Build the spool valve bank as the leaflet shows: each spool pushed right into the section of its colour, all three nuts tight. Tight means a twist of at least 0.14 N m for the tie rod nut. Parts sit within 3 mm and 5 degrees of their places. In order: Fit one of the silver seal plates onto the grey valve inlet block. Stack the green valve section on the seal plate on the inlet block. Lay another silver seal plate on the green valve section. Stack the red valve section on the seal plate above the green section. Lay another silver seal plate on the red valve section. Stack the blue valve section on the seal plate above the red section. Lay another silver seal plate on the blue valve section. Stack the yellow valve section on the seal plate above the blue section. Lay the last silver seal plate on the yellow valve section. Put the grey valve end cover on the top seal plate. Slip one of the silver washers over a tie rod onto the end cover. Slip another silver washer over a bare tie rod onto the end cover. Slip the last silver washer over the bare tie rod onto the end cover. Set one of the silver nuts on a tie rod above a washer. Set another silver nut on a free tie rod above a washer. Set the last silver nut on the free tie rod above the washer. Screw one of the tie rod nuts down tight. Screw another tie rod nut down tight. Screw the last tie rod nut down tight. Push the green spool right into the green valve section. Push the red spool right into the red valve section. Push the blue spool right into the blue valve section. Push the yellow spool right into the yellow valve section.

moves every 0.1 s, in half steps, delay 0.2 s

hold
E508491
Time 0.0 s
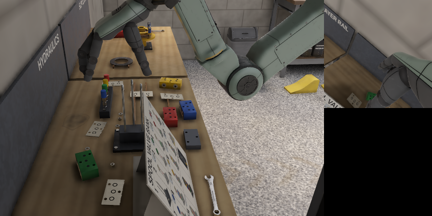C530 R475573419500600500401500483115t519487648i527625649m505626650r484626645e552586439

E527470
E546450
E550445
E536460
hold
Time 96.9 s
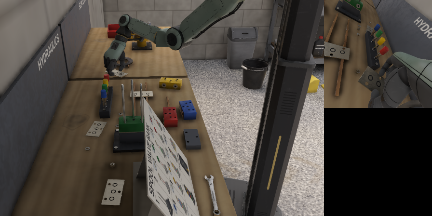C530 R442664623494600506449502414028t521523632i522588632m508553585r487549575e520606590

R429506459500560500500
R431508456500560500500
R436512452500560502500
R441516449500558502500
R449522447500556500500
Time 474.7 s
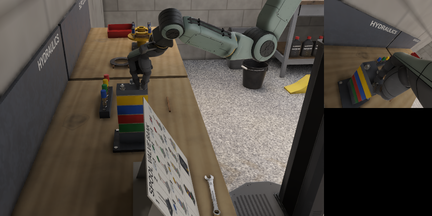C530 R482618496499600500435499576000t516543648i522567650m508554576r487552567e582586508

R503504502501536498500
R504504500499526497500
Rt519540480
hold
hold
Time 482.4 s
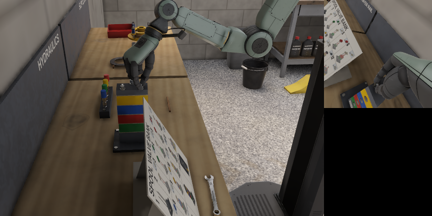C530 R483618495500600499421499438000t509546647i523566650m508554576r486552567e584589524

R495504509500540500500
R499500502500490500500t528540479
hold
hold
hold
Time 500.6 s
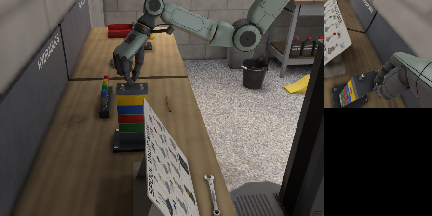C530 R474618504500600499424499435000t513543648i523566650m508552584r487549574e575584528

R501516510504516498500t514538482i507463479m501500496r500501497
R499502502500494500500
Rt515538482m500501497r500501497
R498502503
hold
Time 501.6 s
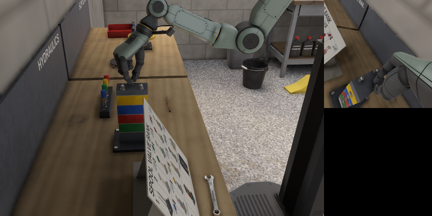C530 R474618504500600499418499443000t511543647i523565650m508554576r486551568e578586526

R500500500500500500500
hold
hold
Rt517538482i507463480
Rt514529488i505472486
Rt505510497i501490496
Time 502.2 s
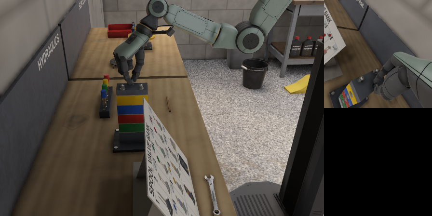C530 R474618504500600498418499443000t511543647i523565650m508554576r487551567e578586526

Rt499500500i501500500
Rt499500500i500501500
hold
Rt501500500i500500499
Rt501498499i500502499
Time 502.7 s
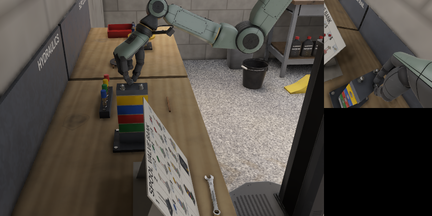C530 R474618504500600498418499442001t511541648i523568651m508554576r487551567e578586526

Rt504494500i499507500m500498503r500499503
Rt507494500i498510500m500499504r500497507
Rt506497501i498507500m500499509r500497508
Rt504500501m499501506r500499507
Rt502502501i500500501m499500504r500500505
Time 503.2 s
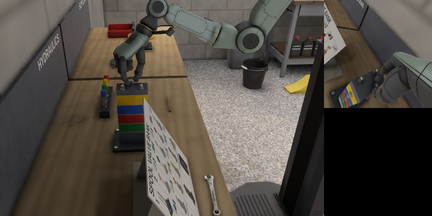C530 R474618504500600498418499442010t516535648i521576650m509553579r487549572e578586526

Ri500499500m500500503
Rt502502500i500498500m500500503r500500502
Rm500500503
R500500500500498500500t502501500m500500503
R500500500503486499500
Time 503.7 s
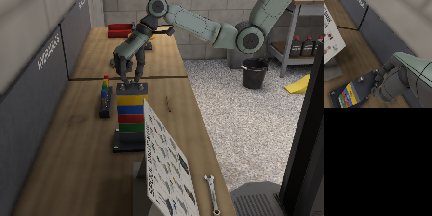C530 R474618504500600498418499442009t519536649i521576650m508553587r487549579e578586526

R499502502503470499500
R498502503502456501500
R500502504500448500500t499499500
R500504504501456498500
R501504503501468498500
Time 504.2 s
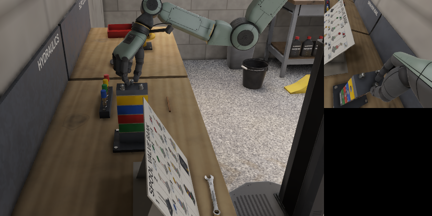C530 R474618505500600500436500423008t520537649i521576650m508553589r487549579e573583528

R502504501501482498500
hold
hold
R503506499t500502500i500498500
R503506499t500506500i501495500
hold
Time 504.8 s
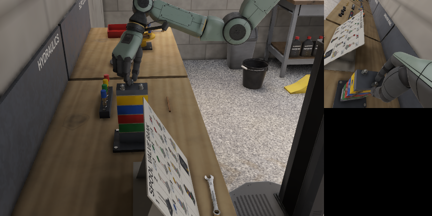C530 R473618505500600500454500411009t520536649i521576650m508553589r487549579e567579530

Rt500505500i501494500
Rt500500499i501494500
Ri501494500
R502508501i501493500
Rt500501500i500496499
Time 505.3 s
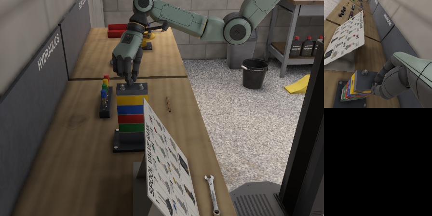C530 R474618505500600500454500411002t519541649i521571651m508553589r487549579e567579529

R503508502501504498500t502516495i503483493m500500498r500500499
R502508504501518498500t504530489i506470486m500500496r500500496
R502508504501530498500t505539482i508461478
R503506502500536500500i508462479m500500496r500500496
R501506503502538501500m500500496r500500497
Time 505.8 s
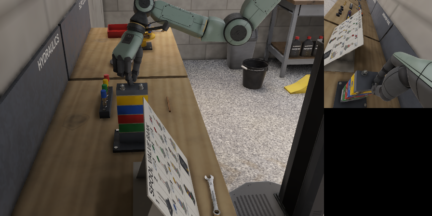C530 R474618505500600500449500414000t519542648i522568650m508553587r487549578e568580529

R501506503503538499500t509537483m500500496r500500497
R501506503501538498500m500500496r500501497
R500506504501540498500
R501506505503540499500t512537483m500500497r500501497
R501506505502538501500i507464480m500500497r500501497
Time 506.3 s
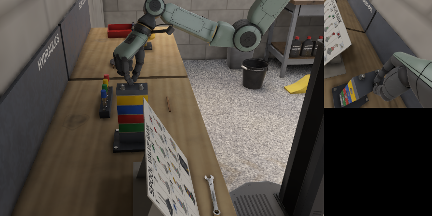C530 R474618504500600499423500436000t514543647i522566650m508553581r487549572e576585527

R501506505502538501500
R502506504503538499500t513538482m500501498r500501498
R502506504501538498500
R502506504500538500500
R502506504503538499500
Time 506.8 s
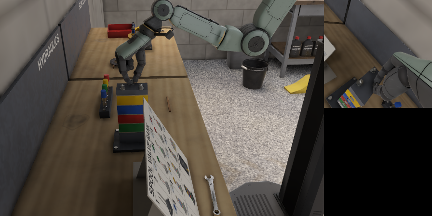C530 R474618504500600500406500466000t515543647i523566650m508553577r487551568e582588524

R502506504503540499500
R502506504501540498500
R504506505501538498500t513538482r500501500
R504506505503538499500
R505506503503538499500
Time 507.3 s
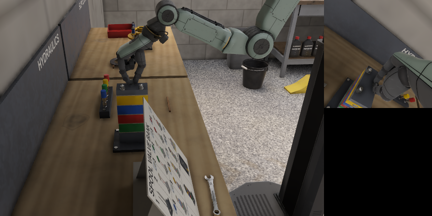C530 R474618505500600500400500501000t516543648i523567650m508554576r486551568e584589521

R503506502501538498500
R504506500501538498500
R504506500501538498500
R504506500501538498500
R504506500501538498500
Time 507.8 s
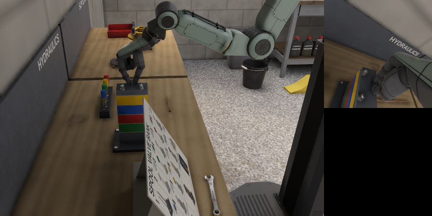C530 R474618505500600500406500535000t518542648i522567650m508554576r486552568e583588517

R504506500501538498500t512538482i507464481
R504506500501538498500
R505506499500538500500
R504506498500538500500
R502506497501538498500
